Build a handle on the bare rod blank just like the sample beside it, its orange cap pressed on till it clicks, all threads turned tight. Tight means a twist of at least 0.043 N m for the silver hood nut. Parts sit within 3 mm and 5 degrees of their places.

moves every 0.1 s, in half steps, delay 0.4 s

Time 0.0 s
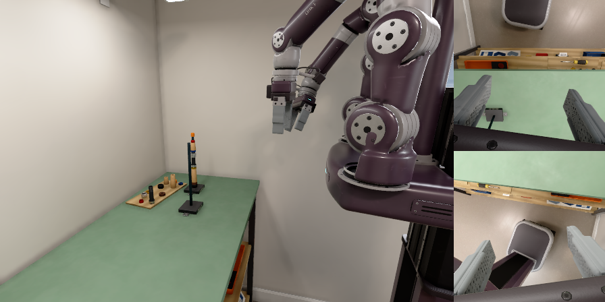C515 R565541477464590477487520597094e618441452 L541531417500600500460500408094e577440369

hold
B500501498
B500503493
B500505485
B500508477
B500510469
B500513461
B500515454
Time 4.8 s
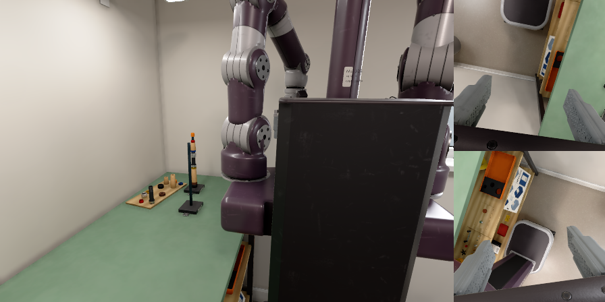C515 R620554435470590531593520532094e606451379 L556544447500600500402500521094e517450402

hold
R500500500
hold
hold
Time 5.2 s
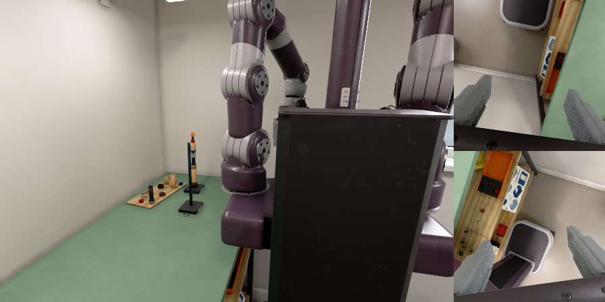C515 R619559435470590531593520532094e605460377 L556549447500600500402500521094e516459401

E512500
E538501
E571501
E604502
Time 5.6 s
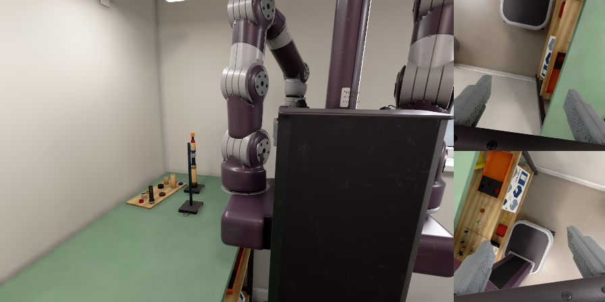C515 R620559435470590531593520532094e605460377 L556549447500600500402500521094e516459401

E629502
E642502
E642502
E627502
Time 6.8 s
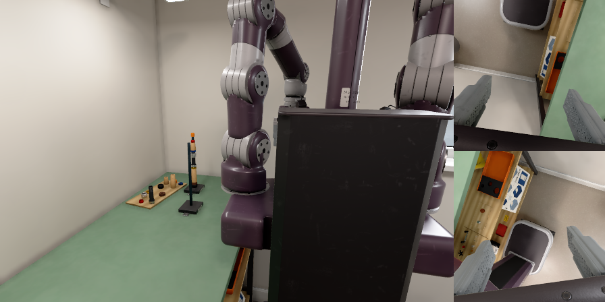C515 R619559435470590531593520532094e605460377 L556549447500600500402500521094e516459401

L486500509498482493500
L472502518498462484500
L457500528498446479500
L447498535498436476500
L440496542497432475500
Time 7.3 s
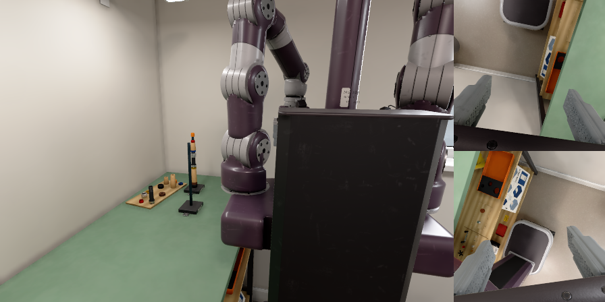C515 R619559435470590531593520532094e605460377 L556549447501600500402501520094e516459401

L434492548497430475500
L429488554497430475500
L423486557497430475500
L419486558498430476500
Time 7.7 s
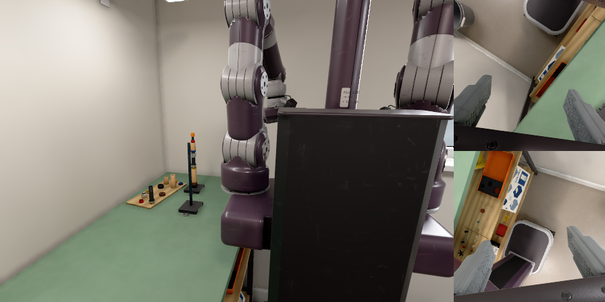C515 R619559435470590531593520532094e605460377 L546549453517598501404517479094e513459397

L415484562498430476500
L411484564497430475500
L408484561495430476500
L406486560497432477500
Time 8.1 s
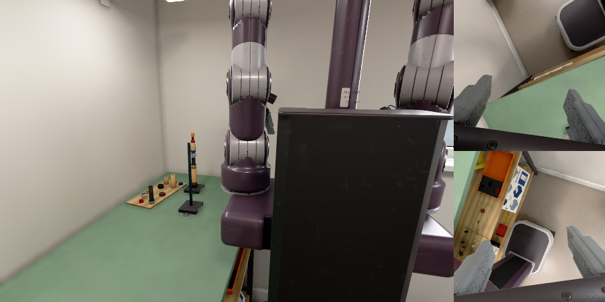C515 R619559435470590531593520532094e605460377 L531546464534593511431533435094e514459397

L406486560498432476500
L405488558500430477500
L402492556501430479500
L401494551502428480500
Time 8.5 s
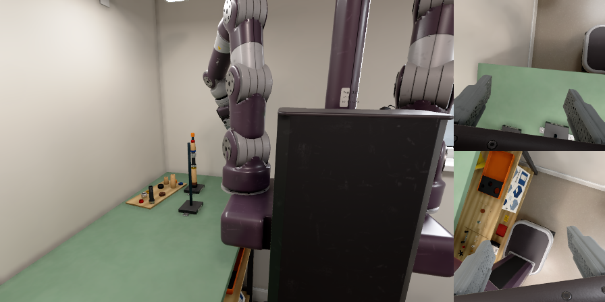C515 R619559435470590531593520532094e605460377 L512543477541587528478540411094e512459405

L401496549502426480500
L402500544502428480500
L402506539504428482500
L400512532504426482500
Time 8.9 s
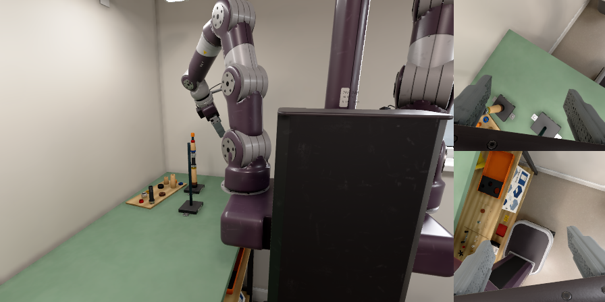C515 R619559435470590531593520532094e605460377 L492541489537580548530538413094e506460412

L403516526504426482500
L406522517504426482500
L407528510502426480500
L411538500502428480500
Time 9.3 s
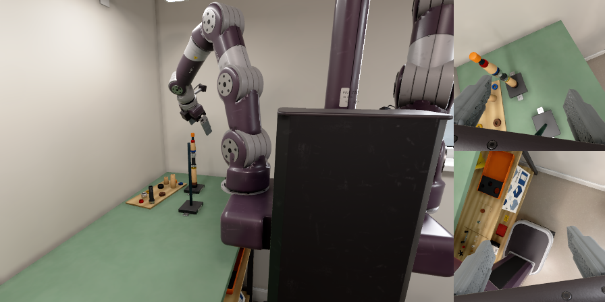C515 R619559435470590531593520532094e605460377 L471542498519575564575531441094e500462417

L414544492504428482500
L418552482502426483500
L425558475501430482500
L443552473501442484500
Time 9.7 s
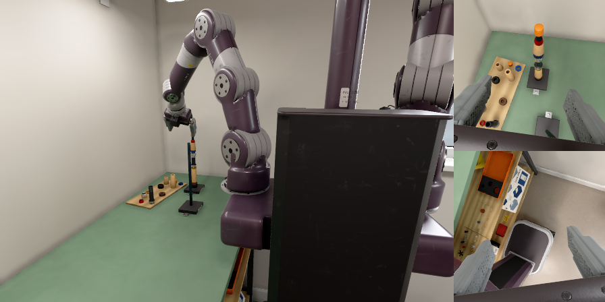C515 R619559435470590531593520532094e605460377 L450547501495572569598518488094e494465421

L459542477500456489500
L480522486500476494500
hold
L501498499501498501500
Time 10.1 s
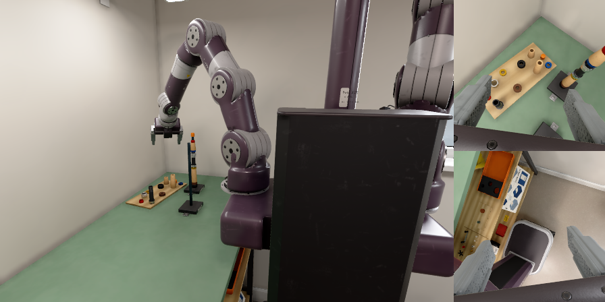C515 R619559435470590531593520532094e605460377 L434559497473574562593504537094e488469425

hold
hold
L495518520501504501460
L487540540501508501460
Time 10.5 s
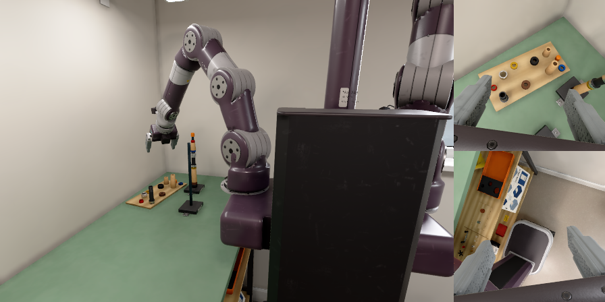C515 R619559435470590531593520532094e605460377 L429563495467575558586500551094e485472427

L480560558503512503471e454554550
L476570568504514501500
L473574571506514503500
L474572567506514503500
